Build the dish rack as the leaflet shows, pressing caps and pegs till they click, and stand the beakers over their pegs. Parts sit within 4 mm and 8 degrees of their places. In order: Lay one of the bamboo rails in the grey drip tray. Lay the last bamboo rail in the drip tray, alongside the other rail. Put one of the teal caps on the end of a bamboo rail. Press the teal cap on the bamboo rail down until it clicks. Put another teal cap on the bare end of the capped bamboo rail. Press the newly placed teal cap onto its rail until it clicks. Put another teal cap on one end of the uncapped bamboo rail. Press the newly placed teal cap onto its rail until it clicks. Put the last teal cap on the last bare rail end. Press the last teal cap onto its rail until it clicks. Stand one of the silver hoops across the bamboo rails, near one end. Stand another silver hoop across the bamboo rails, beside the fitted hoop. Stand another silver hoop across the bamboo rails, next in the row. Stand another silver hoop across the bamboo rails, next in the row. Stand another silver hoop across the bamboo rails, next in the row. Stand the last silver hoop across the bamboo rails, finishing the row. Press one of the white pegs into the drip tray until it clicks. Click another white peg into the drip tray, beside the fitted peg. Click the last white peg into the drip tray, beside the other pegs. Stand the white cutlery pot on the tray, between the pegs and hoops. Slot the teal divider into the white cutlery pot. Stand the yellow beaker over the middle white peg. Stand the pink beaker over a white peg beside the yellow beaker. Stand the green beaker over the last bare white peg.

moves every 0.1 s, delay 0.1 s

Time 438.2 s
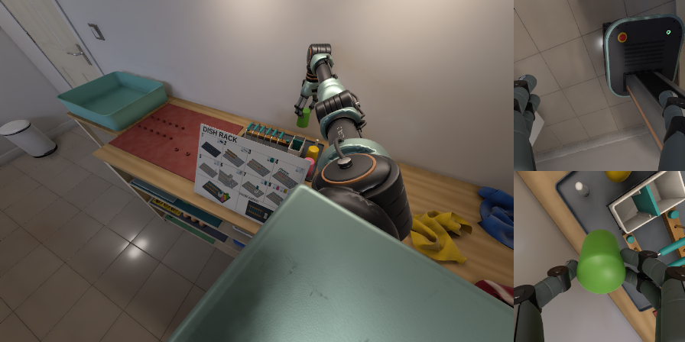C551 R556618434501600499418500442042t500471645i512529647m488530647e551569357 L439684196506600500575496566126t500575645i512426647m488426647e484608140 E450551

B479495497
B487497498
hold
hold
hold
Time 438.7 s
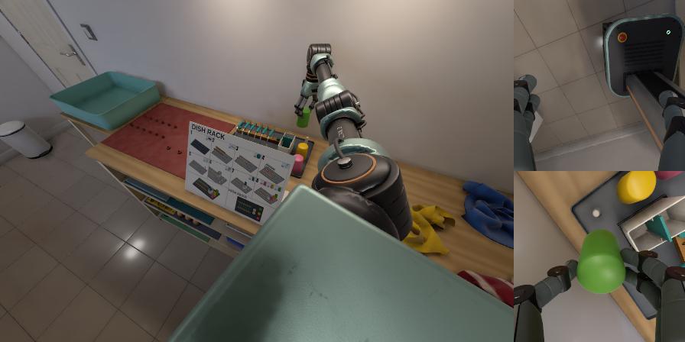C551 R556618434501600499418500442042t500471645i512529647m488530647e553569356 L439684196506600500575496566126t500575645i512426647m488426647e486608139 E450551

hold
hold
hold
hold
hold
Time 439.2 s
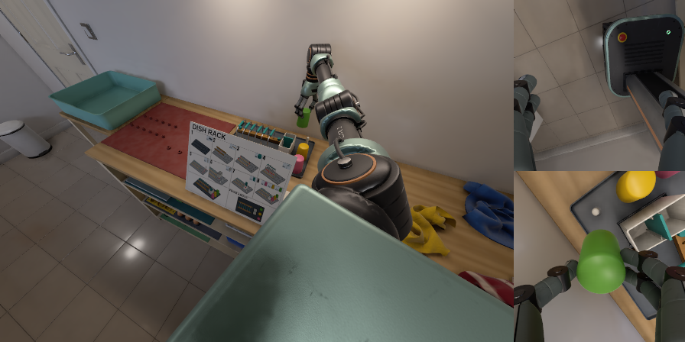C551 R556618434501600499418500442042t500471645i512529647m488530647e553569356 L439684196506600499575496566126t500575645i512426647m488426647e487608138 E450551

R503499496
R507499494
R510503493
R508508493
R505512495
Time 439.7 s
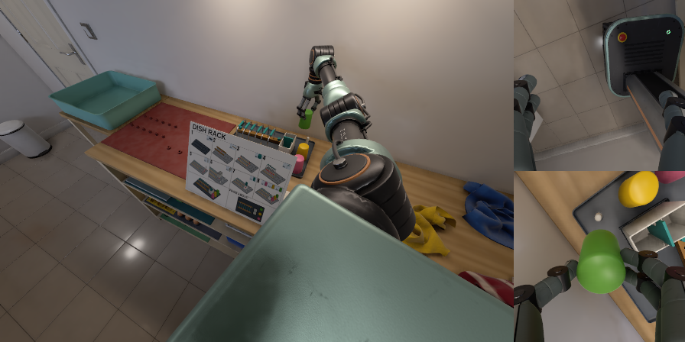C551 R559619432501600499418501442042t500471645i512529647m488530647e557570354 L439684196506600499575496566126t500575645i512426647m488426647e487608138 E450551

R502513497
hold
R499502499
hold
hold
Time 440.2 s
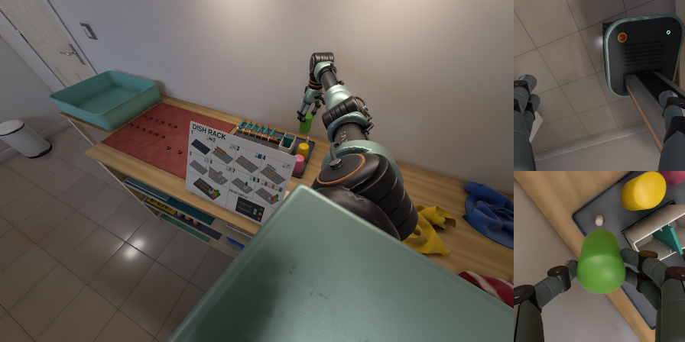C551 R560624432501600499418500442042t500471645i512529647m488530647e560572353 L439684196506600499575496566126t500575645i512426647m488426647e487608138 E450551

hold
hold
R500498498
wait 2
R499498498
hold
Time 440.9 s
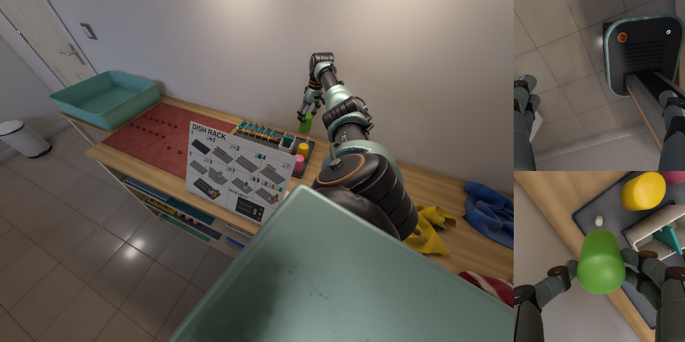C551 R560624432501600499418500442042t500471645i512529647m488530647e560572353 L439684196506600499575496566126t500575645i512426647m488426647e487608138 E450551

hold
R506499492
R511499485
R513504482
R510511483
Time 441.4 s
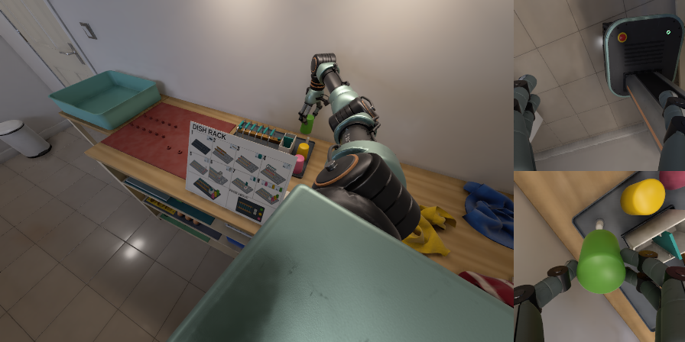C551 R562624429501600499418501442042t500471645i512529647m488530647e567572350 L440684196506600499575496566126t500575645i512426647m488426647e487608138 E450551

R506520488
R502526494
R499529498
R499530500
R499527500
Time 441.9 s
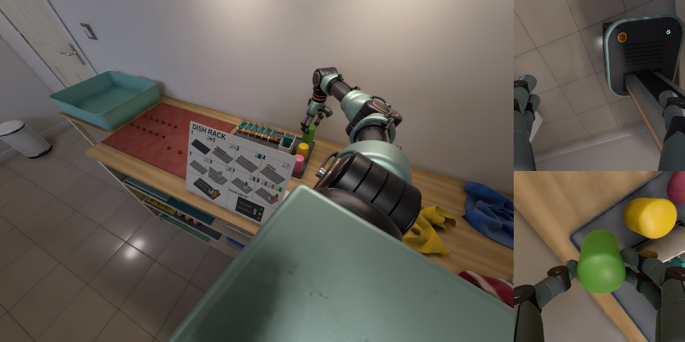C551 R565636425501600499418500443042t500471645i512529647m488530647e574572346 L439684196506600499575496566126t500575645i512426647m488426647e487608139 E450551

R500522499
R500516498
R500511498
R500506499
hold
